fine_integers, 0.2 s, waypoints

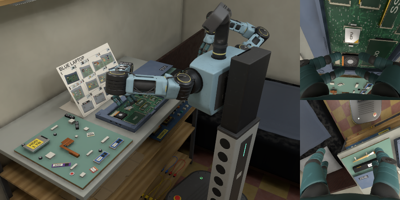R 300 -292 1043, 0 0 -100, 20 98 0, 112, tips 19 -66 131, 19 66 131, -19 66 131, -19 -66 131. L 427 278 867, -7 19 -98, -94 -33 0, 32, tips 19 24 109, 19 -24 109, -19 -19 107, -19 19 107. Base. Camera -622 1084 1740, 61 -59 -53, -69 -72 0
30017,-29239,104278,3119,31257,17,11170,1855,-6588,13114,1857,6571,13121,-1857,6571,13121,-1857,-6573,13120,42691,27776,86673,-24642,17402,2476,3177,1857,2376,10905,1857,-2422,10889,-1857,-1905,10683,-1857,1903,10689,0,0,0

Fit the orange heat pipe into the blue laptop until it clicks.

30017,-29166,104289,3121,31260,-3,11170,1855,-6583,13116,1857,6567,13122,-1857,6567,13122,-1857,-6567,13122,41056,35326,87932,-27014,14356,2257,3272,1856,2414,10918,1857,-2432,10925,-1857,-2405,10883,-1857,2403,10889,0,-10,2
